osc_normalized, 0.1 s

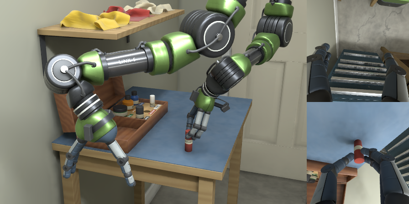R 333 169 62, 32 19 -93, -50 87 0, 16, tips 0 -16 145, 12 15 146, -12 18 146. L 443 593 125, 0 0 -100, -100 0 0, 126, tips 0 75 145, 12 -74 147, -12 -74 147. Base. Camera 92 1270 559, 30 -90 -33, -95 -31 0

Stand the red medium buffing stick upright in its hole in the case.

[0.009, -0.015, 0.028, 0.000, 0.000, 0.000, 0.98, 0.000, 0.000, 0.000, 0.000, 0.000, 0.000, 0.000, 0.000, 0.000, 0.000, 0.000, 0.000, 0.000, 0.000, 0.000, -1.00, 0.000, 0.000, 0.000, 0.000, 0.000, 0.000, 0.000, 0.000, 0.000, 0.000, 0.000, 0.000]
